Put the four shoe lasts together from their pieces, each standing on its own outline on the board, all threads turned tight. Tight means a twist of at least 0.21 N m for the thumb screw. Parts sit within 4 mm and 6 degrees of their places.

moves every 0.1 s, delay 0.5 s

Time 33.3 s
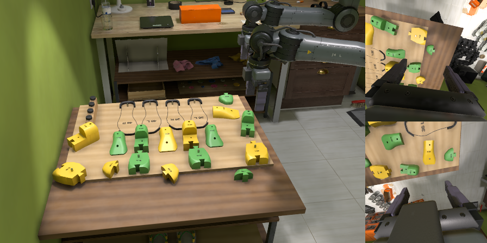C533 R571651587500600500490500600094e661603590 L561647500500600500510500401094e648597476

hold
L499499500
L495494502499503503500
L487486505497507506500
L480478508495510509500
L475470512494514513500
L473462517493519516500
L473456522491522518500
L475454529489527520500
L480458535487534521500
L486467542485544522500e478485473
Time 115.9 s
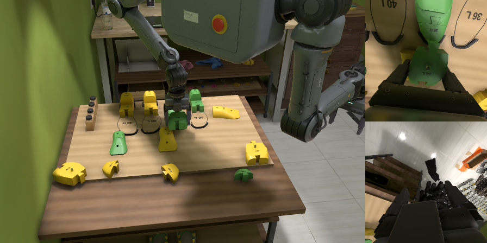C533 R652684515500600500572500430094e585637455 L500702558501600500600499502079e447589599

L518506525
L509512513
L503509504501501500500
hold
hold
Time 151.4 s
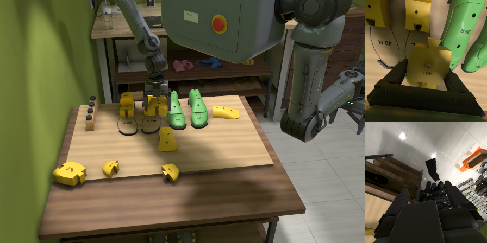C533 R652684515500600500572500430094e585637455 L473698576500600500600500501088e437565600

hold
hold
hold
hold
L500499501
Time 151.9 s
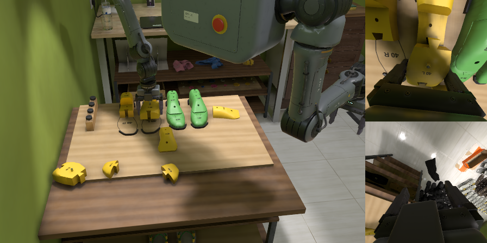C533 R653684515500600500572500430094e585637455 L466707581501600500600499500088e438568601

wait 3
L499501499
L498502499
L499502499
L499502500
L500502500
L500501500
L500502499
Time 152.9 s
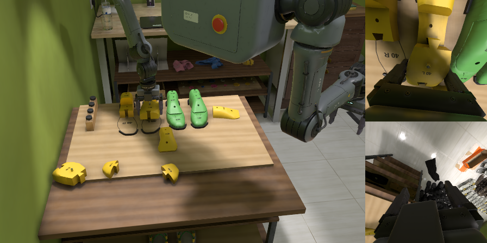C533 R653684515500600500572500430094e585637455 L465707581501600500600499500088e438568601

hold
L499502500499500500500
hold
hold
L500500500
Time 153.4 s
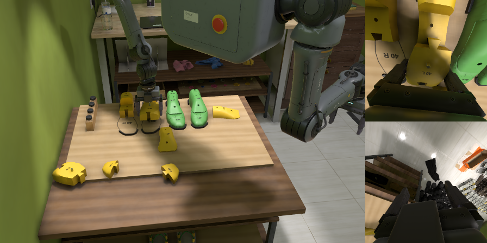C533 R653684515500600500572500430094e585637455 L465708581501600501600499500088e438569601

hold
L500496500
L500493500
L500494500
hold
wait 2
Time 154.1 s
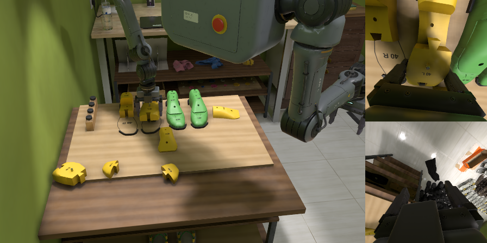C533 R653684515500600500572500430094e585637455 L465708581501600500600499500088e438569601

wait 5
L500500500498500500500
L499501500496501500500
L500502500497501500500
hold
L500501500
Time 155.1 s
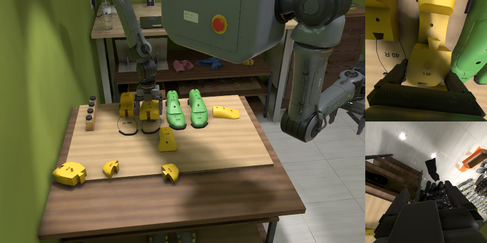C533 R653684515500600500572500430094e585637455 L465707581501600500600499500088e438568601

L500502501
L500502501
L500502500
hold
hold
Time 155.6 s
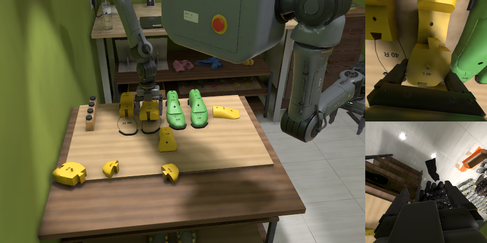C533 R653684515500600500572500430094e585637455 L465708580501600496600499499088e438568601

hold
L499497500
L499493500
hold
hold
L501499500
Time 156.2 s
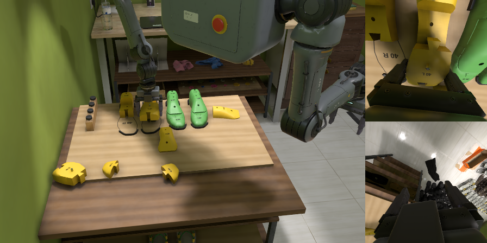C533 R653684515500600500572500430094e585637455 L465708581501600497600499499088e439569601

hold
hold
hold
hold
hold
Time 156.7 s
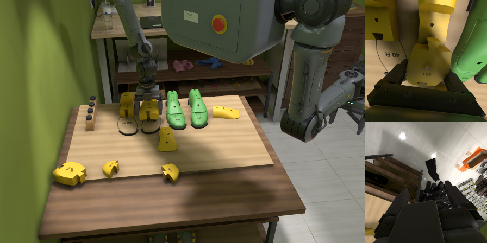C533 R653684515500600500572500430094e585637455 L465707581500600496600500499088e438567601

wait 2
L500500499498500500500
L501501499497500500500
L501502500
L500502500
L499501500
L499501500
L500502500
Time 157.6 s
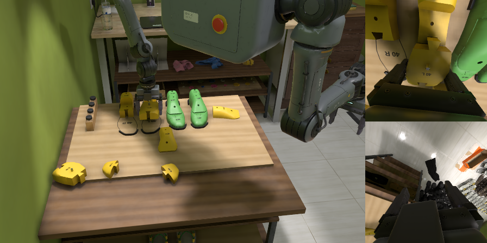C533 R653684515500600500572500430094e585637455 L465707580500600494600499499088e438568601

L500502500
hold
hold
L502505501500499500500
L504512501500497500500
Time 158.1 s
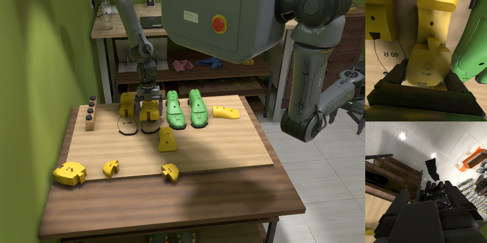C533 R653684515500600500572500430094e585637455 L465708580500600494600500499088e439569601

L504514501
L502513501500499500500
L500511500
L500509500
L500505500
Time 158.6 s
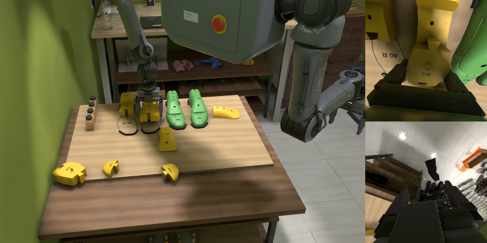C533 R653684515500600500572500430094e585637455 L466711581501600493600500502088e441571602

hold
hold
L500501500500500500510
hold
hold
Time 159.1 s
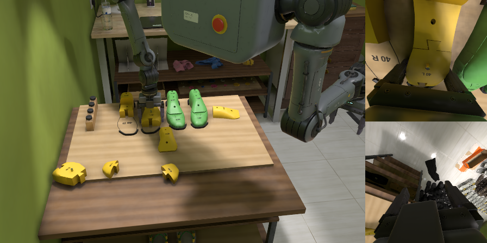C533 R653684515500600500572500430094e585637455 L467717581501600493600499502088e444576603

hold
L500499500
L499488501
L499476501
L497469498500502500500
L496469492500506500500
L491480477500515500500
